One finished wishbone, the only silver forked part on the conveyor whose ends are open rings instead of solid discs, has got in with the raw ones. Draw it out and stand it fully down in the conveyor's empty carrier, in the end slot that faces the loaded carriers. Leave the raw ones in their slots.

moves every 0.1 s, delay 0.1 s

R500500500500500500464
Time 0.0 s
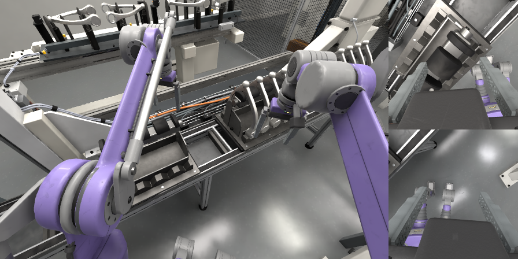C549 R561612334500600500595500470080e545559233 L474612374500600500595500470080e462565273

R500501505503499500500 L496499498
R501502514507496501500 L490496494
R503503524511494501500 L483494491
R505504531514492501500 L478493488
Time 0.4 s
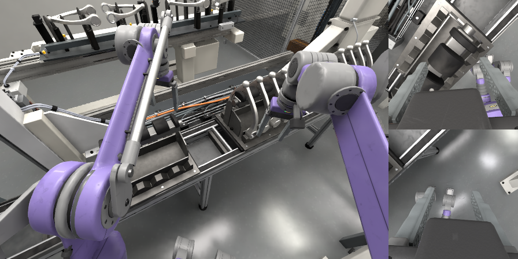C549 R561612338499600507597503474049e545559233 L471611372500600500595500470080e461564272

R505505536516492501500 L475492487
R506505537516491502500 L475491487
R506505538516491502500 L475491487
R507504538517491501500 L475492486
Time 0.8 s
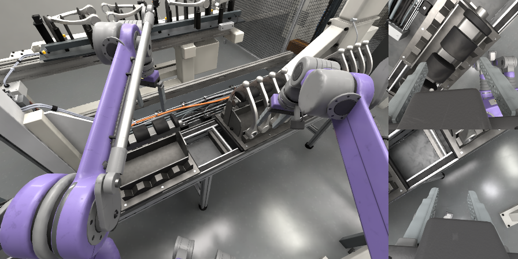C549 R564615356494595531599510490044e546560235 L459607366500600500595500470080e459561265

R506503538517491501500 L474492486
R506503538517492502500 L474491486
R506504538517492502500 L475491487
R505503537517491501500 L475492487
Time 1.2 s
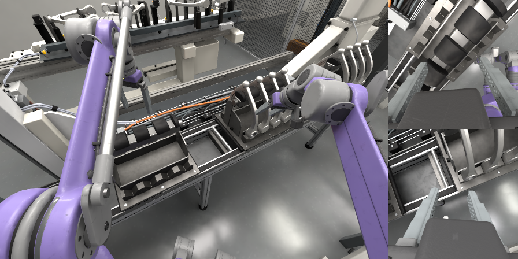C549 R567616370487586550599513504044e547561238 L450604361500600500595500470080e458559261

R505503535517491501500 L478493489
R504503534516491502500 L483494491
R503503533516491502500 L489496494
R502502531517491502500
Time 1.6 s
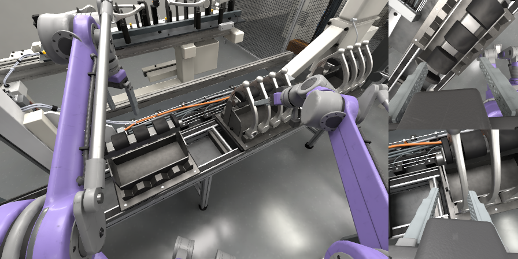C549 R569618387476569569597511522044e551565246 L441601356500600500595500470080e458558257

R501502529517491501500
R499502527516491501500
R497502525516491502500
R496502523517491502500
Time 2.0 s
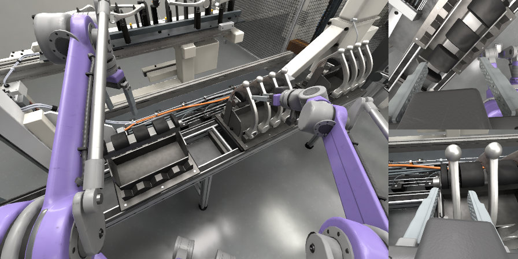C549 R568619399465550579593506537044e554570253 L440601356500600500595500470080e458558257

R495502518515493501500
R495502513512494501500
R496501507507496501500
hold
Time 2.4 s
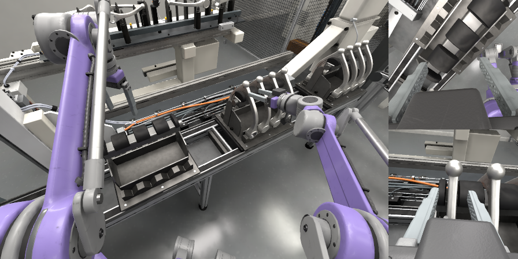C549 R567620405457535583589500546044e557574258 L440601356500600500595500470080e458558257

hold
R499500501
R495503509
R491507517
R489509521
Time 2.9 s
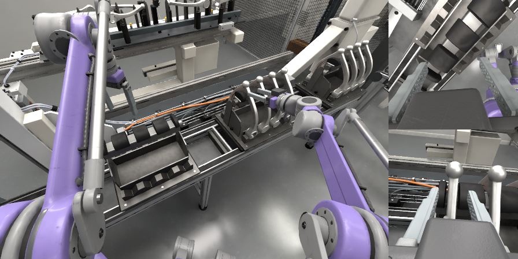C549 R565620408457534583589500546044e557576262 L440601356500600500595500470080e458558258

R488509521500500500490
R490507517
R494504511
R497502505
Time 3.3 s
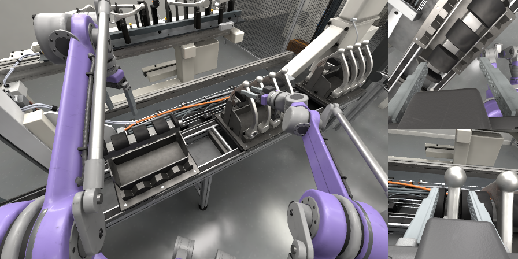C549 R561624415457534583589500546038e557580266 L440601356500600500595500470080e458558257

R499501502
hold
R500500500501500500466
hold
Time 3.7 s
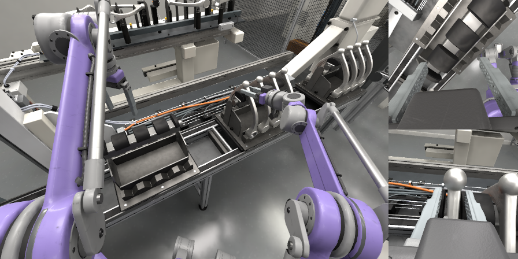C549 R560624417457534583589500546027e557582267 L440601356500600500595500470080e458558257

R500500500500500500500
hold
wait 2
R500492500
R500482500
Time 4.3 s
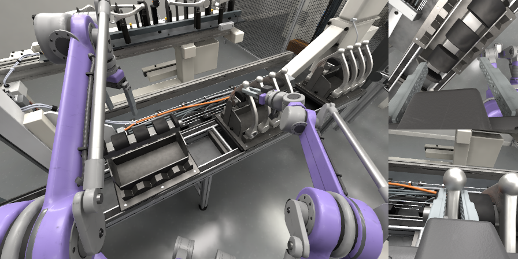C549 R560623417457534583589500546019e557581267 L440601356500600500595500470080e458558257

R500469499
R500457498
R500448498
R499444498
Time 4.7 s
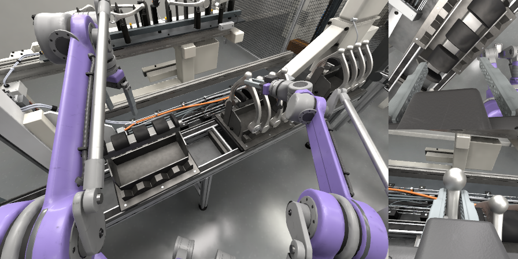C549 R560610417457535583589500546019e556580266 L440601356500600500595500470080e458558257

R491446495
R481450490
R468462483
R459476477
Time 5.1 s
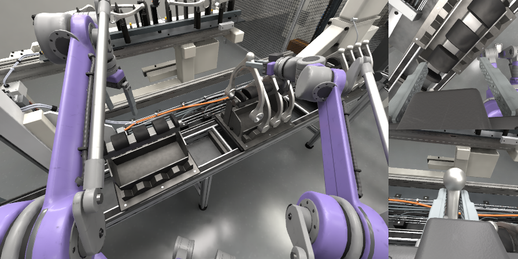C549 R553587413457535583589500546019e553576261 L440601356500600500595500470080e458558257

R453488474
R451495473
R450498473
R450499473
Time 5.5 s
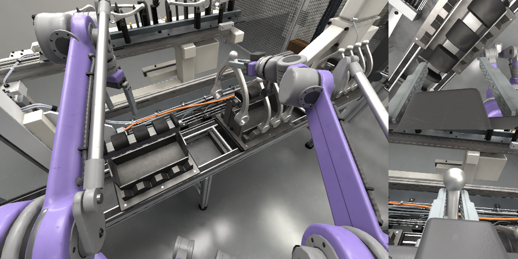C549 R532584402457534584589500546019e546565246 L440601356500600500595500470080e458558257

R451499473
R451498473
R451498473
R450498473
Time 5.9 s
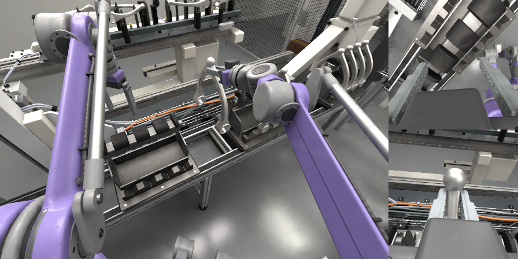C549 R513584392457534584589500546019e543560237 L440601356500600500595500470080e458558257

R451498473
R451499473
R451502473
R452507474
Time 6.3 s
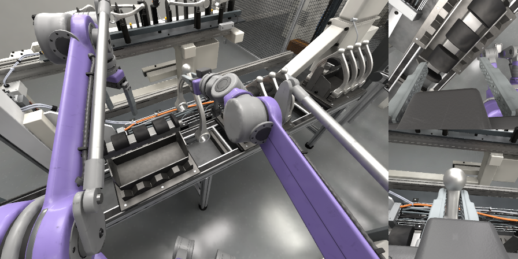C549 R491585381457534584589499546019e543557228 L440601356500600500595500470080e458558257

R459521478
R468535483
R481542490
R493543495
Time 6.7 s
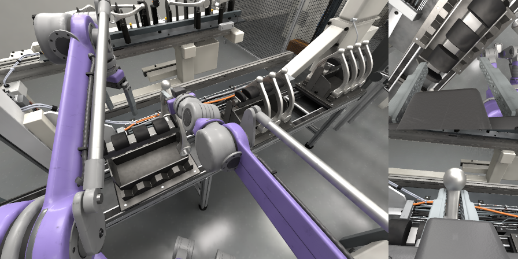C549 R475596372457534584589500546019e543557225 L440601356500600500595500470080e458558257

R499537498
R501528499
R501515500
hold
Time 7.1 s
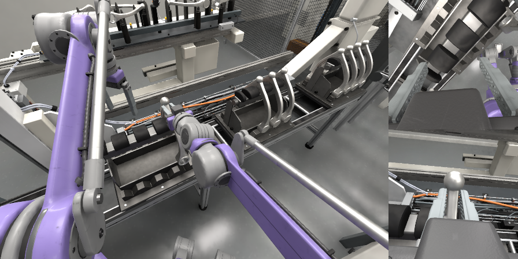C549 R475611372457534584589500546001e541558229 L440601356500600500595500470080e458558257

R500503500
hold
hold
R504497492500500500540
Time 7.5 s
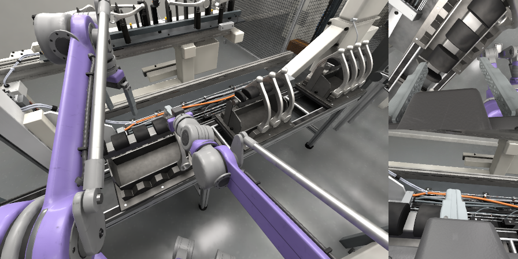C549 R475612372457534583589500546000e541558229 L440601356500600500595500470080e458558257

R509493483500500500540
R513490475500500500540
R516488470500500500540
R518487467500500500540
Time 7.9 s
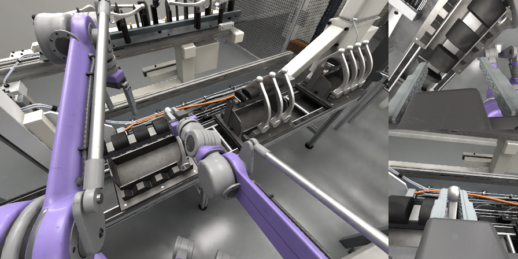C549 R480608362457534583589500546031e546556218 L440601356500600500595500470080e458558257

R517487467500500500540
R514488472500500500535
R511491479
R506496489
